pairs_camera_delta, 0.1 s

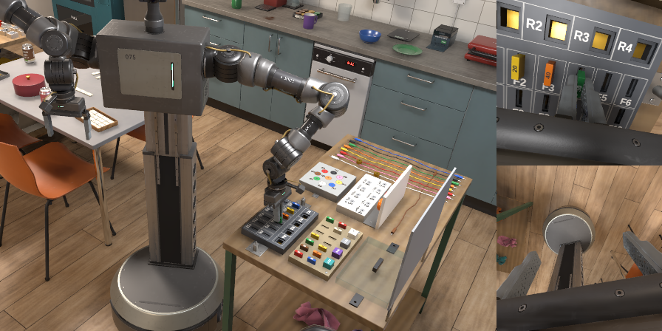R -559 -100 1570, -6 83 55, -99 -10 4, 110. L 108 184 1795, 6 87 48, -58 42 -70, 8. Base. Camera 1169, 6 -83 -55

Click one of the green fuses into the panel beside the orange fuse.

R: position x=+0 y=+0 z=+0 | L: position x=+1 y=+3 z=+1 rotation rx=+2.5 ry=-2.4 rz=+3.0 grip=-8 | base forward=+0 left=+0 turn_left=+0.0
